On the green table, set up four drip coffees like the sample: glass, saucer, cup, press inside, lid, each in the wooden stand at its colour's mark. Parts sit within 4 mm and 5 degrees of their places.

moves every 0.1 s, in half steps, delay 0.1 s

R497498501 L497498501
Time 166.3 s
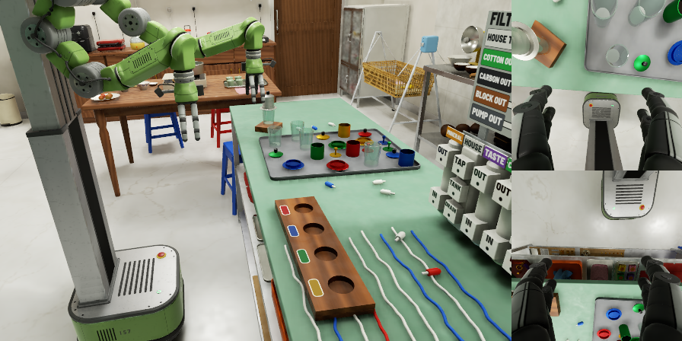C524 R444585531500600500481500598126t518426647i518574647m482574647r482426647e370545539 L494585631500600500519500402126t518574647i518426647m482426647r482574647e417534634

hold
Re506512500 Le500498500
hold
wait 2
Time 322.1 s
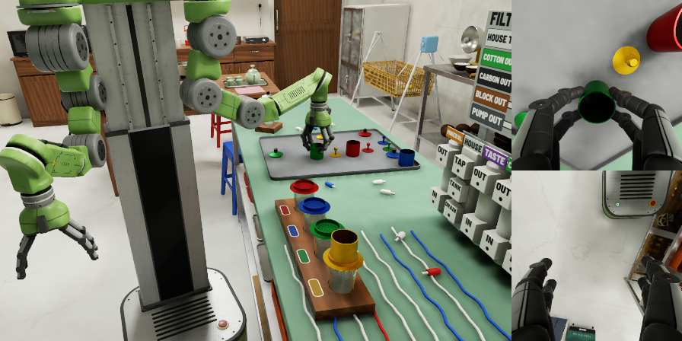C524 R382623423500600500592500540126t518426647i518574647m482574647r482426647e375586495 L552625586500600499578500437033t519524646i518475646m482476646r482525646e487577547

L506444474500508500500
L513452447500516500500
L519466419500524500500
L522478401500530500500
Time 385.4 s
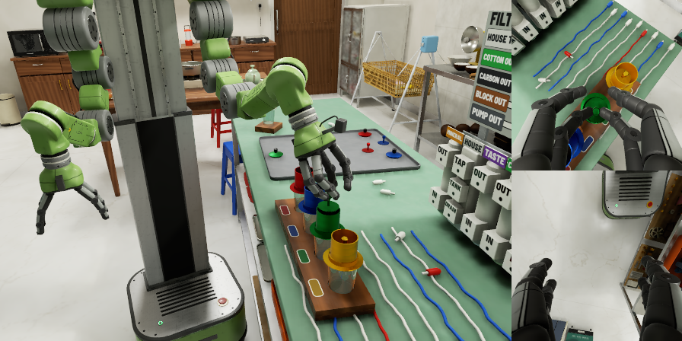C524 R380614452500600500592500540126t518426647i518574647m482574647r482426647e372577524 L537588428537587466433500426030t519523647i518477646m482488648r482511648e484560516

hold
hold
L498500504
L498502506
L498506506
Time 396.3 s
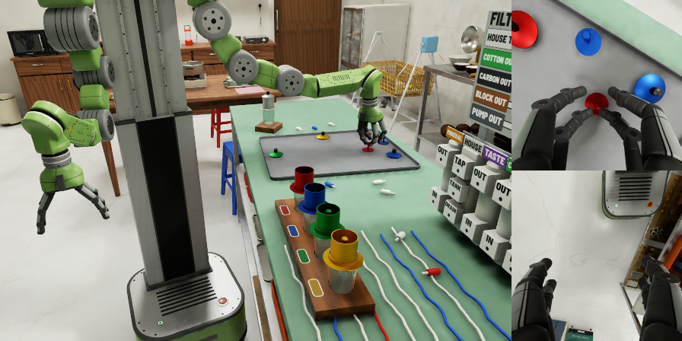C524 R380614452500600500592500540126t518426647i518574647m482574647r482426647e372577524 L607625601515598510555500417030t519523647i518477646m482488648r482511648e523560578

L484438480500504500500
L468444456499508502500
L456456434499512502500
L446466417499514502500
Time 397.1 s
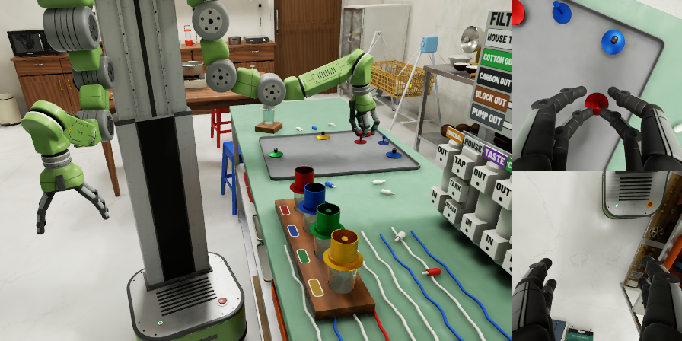C524 R380614452500600500592500540126t518426647i518574647m482574647r482426647e372577524 L591608576517598508541500409030t519523647i518477646m482488648r482511648e507564568

L441472408499520502500
L441472408499522502500
L440472410499524502500
L438472409499524502500
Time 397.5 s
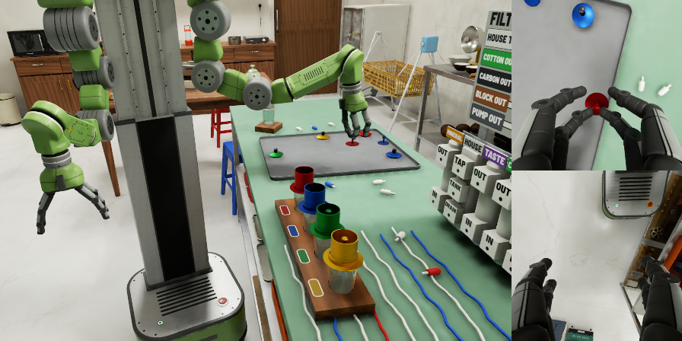C524 R380614452500600500592500540126t518426647i518574647m482574647r482426647e372577524 L580602557518598505527500404030t519523647i518477646m482488648r482511648e497566561

L438472409499526502500
L441472408498528504500
L441472408498528504500
L440472410499528502500
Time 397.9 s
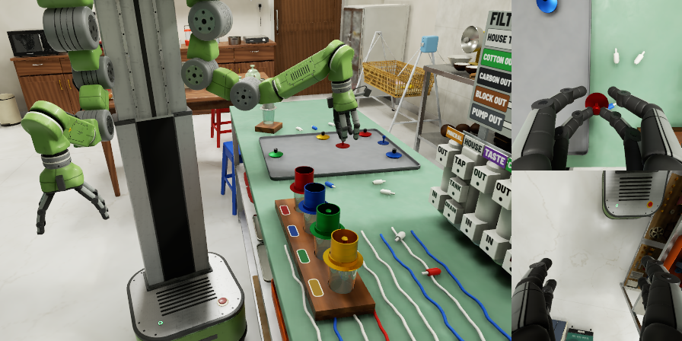C524 R380614452500600500592500540126t518426647i518574647m482574647r482426647e372577524 L569597540518598502511500401030t519523647i518477646m482488648r482511648e488565557

L440472410499530502500
L442472411499530502500
L443472409497530501500
L441472408497530501500
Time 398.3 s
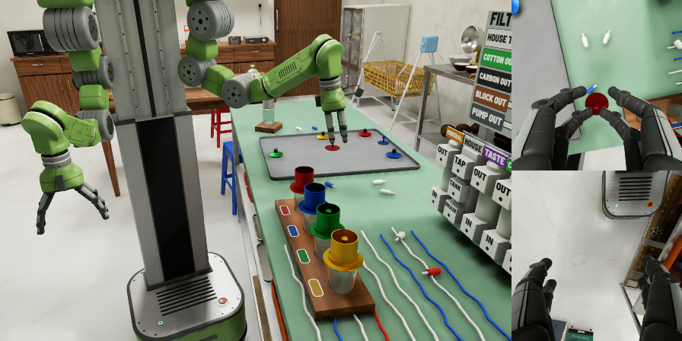C524 R380614452500600500592500540126t518426647i518574647m482574647r482426647e372577524 L555591519518598498488501401030t519523647i518477646m482488648r482511648e483562554

L440472410499530502500
L440472410499530502500
L442472411499530502500
L442480411497530501500
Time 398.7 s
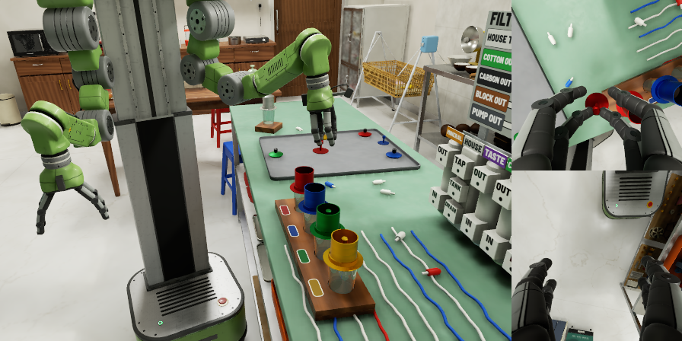C524 R380614452500600500592500540126t518426647i518574647m482574647r482426647e372577524 L543585499517598495467501406030t519523647i518477646m482488648r482511648e481558549

L445490414497530501500
L453506431497524501500
L465520449500518500500
L480528470
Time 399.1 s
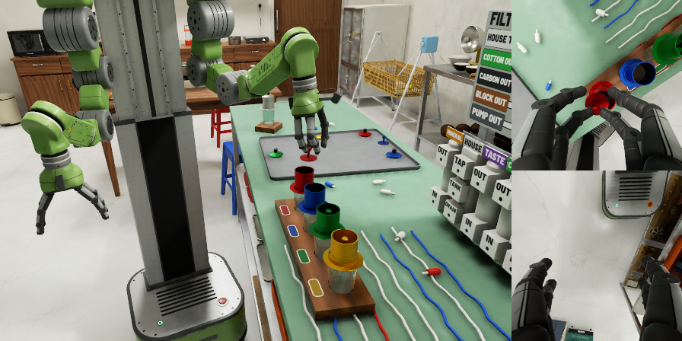C524 R380614452500600500592500540126t518426647i518574647m482574647r482426647e372577524 L534584484515598492451500413030t519523647i518477646m482488648r482511648e480556543

L490526487497504501500
L496516498
hold
L499498502
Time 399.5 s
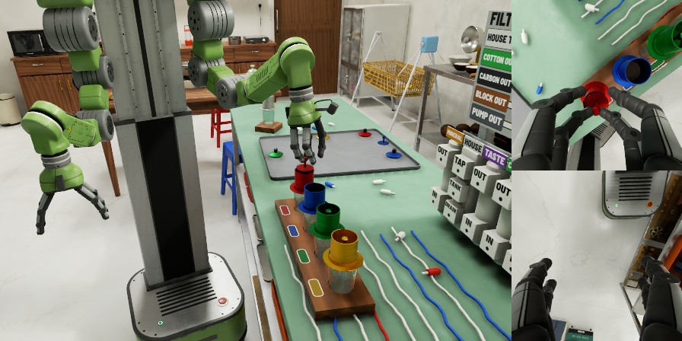C524 R380614452500600500592500540126t518426647i518574647m482574647r482426647e372577524 L531589480515598491447500415030t519523647i518477646m482488648r482511648e479559542

hold
hold
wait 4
L500500504
hold
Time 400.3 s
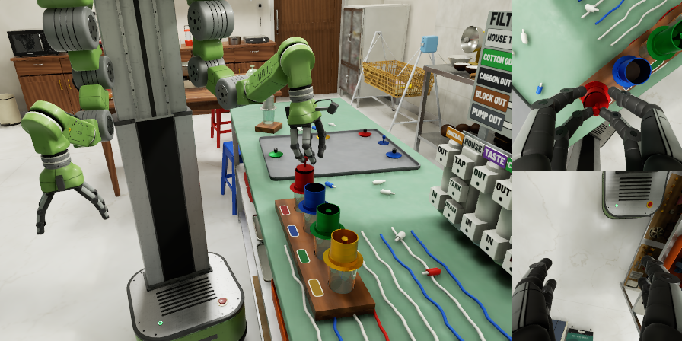C524 R380614452500600500592500540126t518426647i518574647m482574647r482426647e372577524 L531589480515598490447500415030t519523647i518477646m482488648r482511648e480560542

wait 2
L498500504
L496502505
L496506505
L498510504
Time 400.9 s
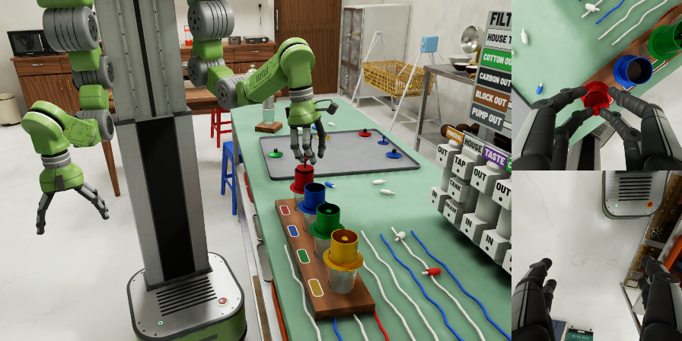C524 R380614452500600500592500540126t518426647i518574647m482574647r482426647e372577524 L531590480515598490447500415030t519523647i518477646m482488648r482511648e479560542

L499512502
L499510502
L499510502
L499510502
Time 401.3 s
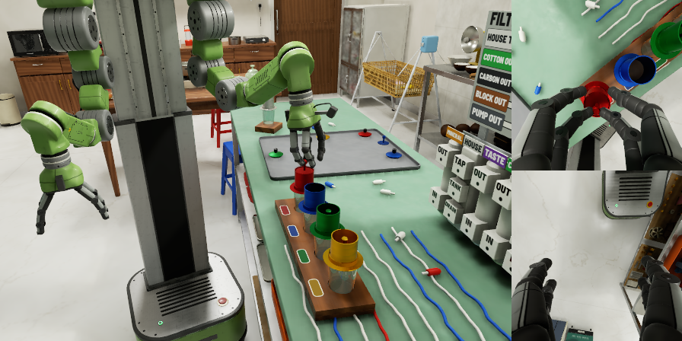C524 R380614452500600500592500540126t518426647i518574647m482574647r482426647e372577524 L531592481515598490447500415030t519523647i518477646m482488648r482511648e479561543

L499510502
L499510502
L499512502
L499512502
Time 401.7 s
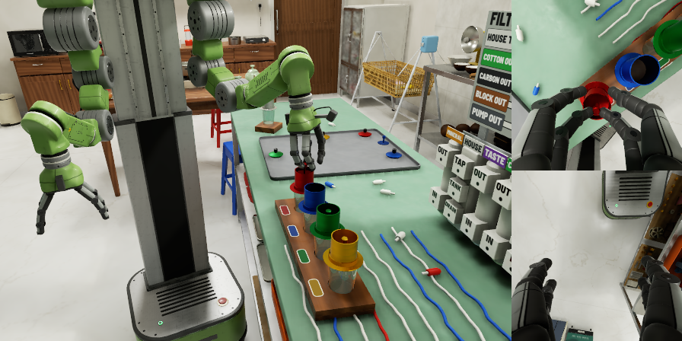C524 R380614452500600500592500540126t518426647i518574647m482574647r482426647e372577524 L531594481515598490447500415030t519523647i518477646m482488648r482511648e479563543

L497510501
L497510501
hold
hold
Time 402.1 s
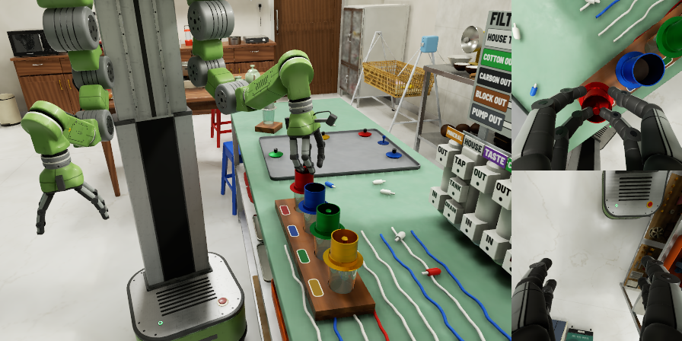C524 R380614452500600500592500540126t518426647i518574647m482574647r482426647e372577524 L530597480514598490447500415030t519523647i518477646m482488648r482511648e478564544

hold
hold
Lm500492500r500508500
Lm500490500r500510500
Lm500491499r500509499
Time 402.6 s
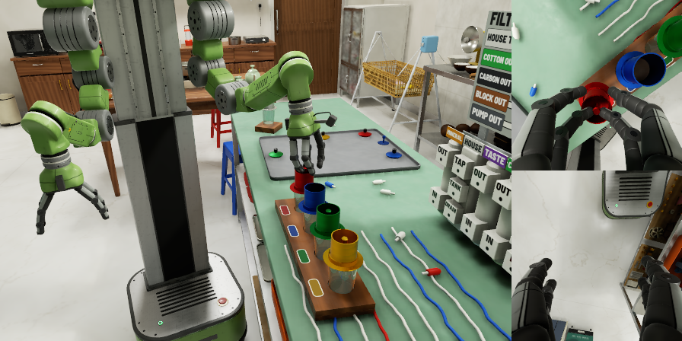C524 R380614452500600500592500540126t518426647i518574647m482574647r482426647e372577524 L530597480515598490447500415030t519523647i518477646m482488648r482512648e478564544

L499500502r500506500
Lm500498500r500502500
Lm500499502r500500502
Lm500501502r500498502
Lm500504502r500495502
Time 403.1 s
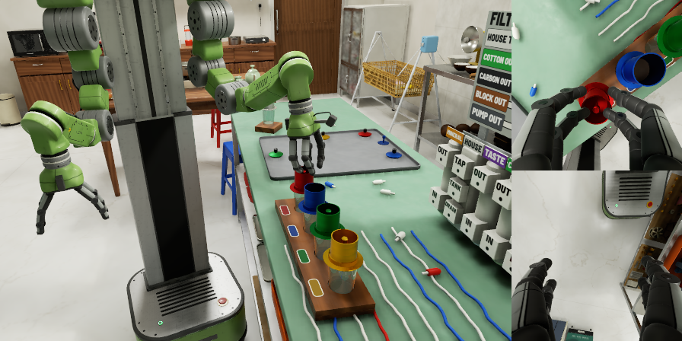C524 R380614452500600500592500540126t518426647i518574647m482574647r482426647e372577524 L531597480515598490447500415030t519523647i518477646m482482647r482518647e478564544

Lm500504502r500496502
Lr500498501
Lm500500499r500501499
Lm500498498r500503498
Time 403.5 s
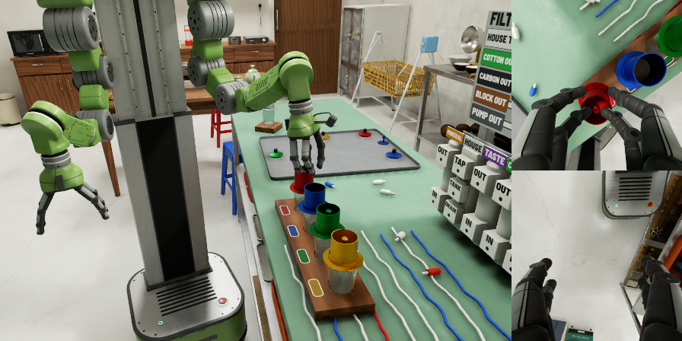C524 R380614452500600500592500540126t518426647i518574647m482574647r482426647e372577524 L531598480514598491447500415030t519523647i518477646m482485649r482514649e478565544

L499496502m500496498
L501484503r500503499
L502470505m500498499r500502499
L510460517501496498500
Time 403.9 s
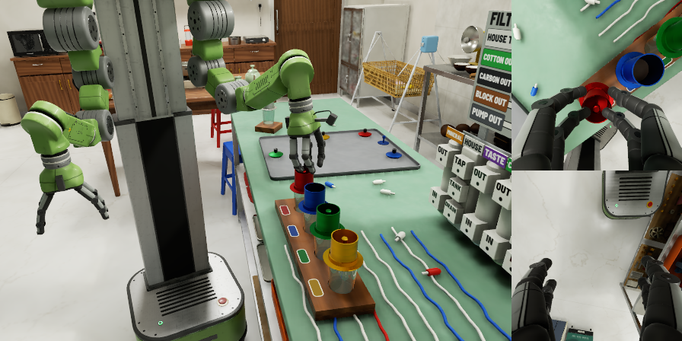C524 R380614452500600500592500540126t518426647i518574647m482574647r482426647e372577524 L531595481515598490447500415030t519523647i518477646m482483647r482517647e478564543

L519458532499492497500
L535470556497484497500
L550486577498480495500
L560502590498476495500
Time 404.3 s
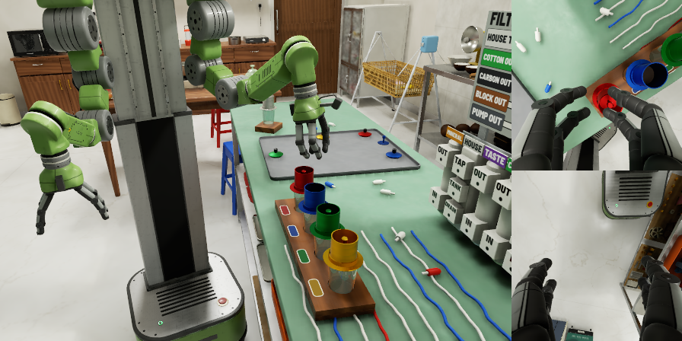C524 R380614452500600500592500540126t518426647i518574647m482574647r482426647e372577524 L535589487517598490452500412030t519523647i518477646m482483647r482518647e479561546

L563510593498474495500
L563516593499472493500
L562514591500472494500
L561514593500474494500
